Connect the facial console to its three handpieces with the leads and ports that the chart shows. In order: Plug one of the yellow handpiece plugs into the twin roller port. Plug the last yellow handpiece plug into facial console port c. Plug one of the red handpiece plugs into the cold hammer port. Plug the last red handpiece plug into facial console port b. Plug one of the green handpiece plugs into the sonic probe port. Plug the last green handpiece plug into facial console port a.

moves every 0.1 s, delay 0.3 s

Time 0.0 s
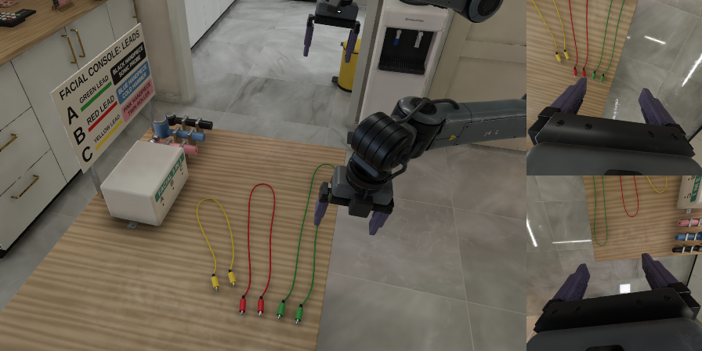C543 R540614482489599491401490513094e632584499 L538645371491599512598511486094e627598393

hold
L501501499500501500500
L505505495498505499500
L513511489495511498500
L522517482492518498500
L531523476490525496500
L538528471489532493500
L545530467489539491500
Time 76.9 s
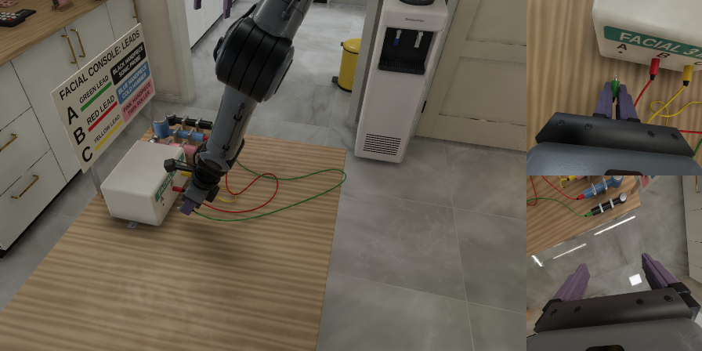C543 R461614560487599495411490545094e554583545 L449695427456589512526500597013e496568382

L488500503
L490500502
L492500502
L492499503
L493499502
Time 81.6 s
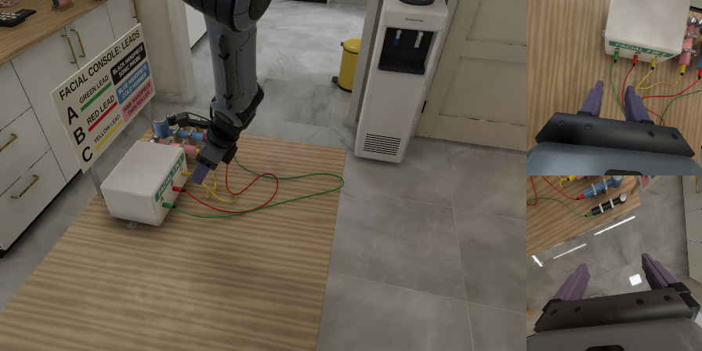C543 R461614560487599495411490545094e554583545 L462661424456589512526500597040e489536369

hold
hold
hold
hold
hold
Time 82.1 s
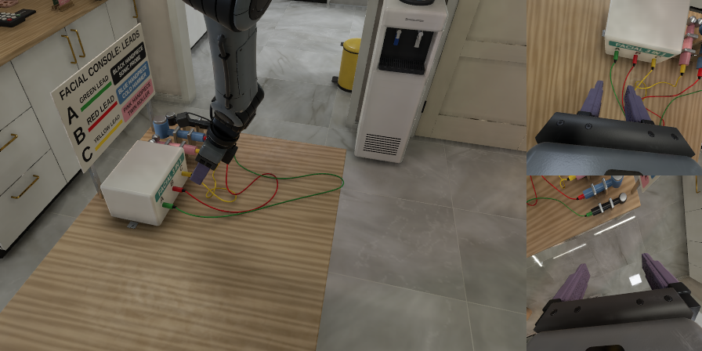C543 R461614560487599495411490545094e554583545 L462661424456589512526500597040e489536369

done
